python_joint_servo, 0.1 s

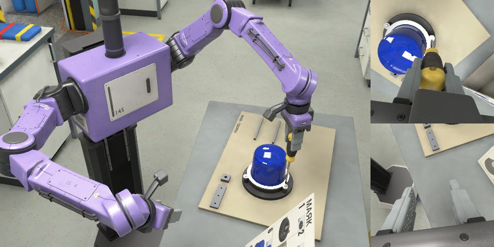R joints 107 45 72 68 114 108 -124, 561 -200 1081, -24 67 -71, 94 34 0, 50. L joints 139 8 14 69 6 -85 98, 608 233 1087, 3 5 -100, 88 -47 0, 32. Torso joints 752. Base. Camera 1110 -573 1864, -62 50 -61, 64 76 -3
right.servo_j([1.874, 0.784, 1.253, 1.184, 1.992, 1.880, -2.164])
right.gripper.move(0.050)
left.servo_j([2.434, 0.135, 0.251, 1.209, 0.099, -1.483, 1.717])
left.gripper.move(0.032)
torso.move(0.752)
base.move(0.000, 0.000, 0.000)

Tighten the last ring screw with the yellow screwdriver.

left.servo_j([2.429, 0.134, 0.247, 1.223, 0.089, -1.459, 1.711])
left.gripper.move(0.000)
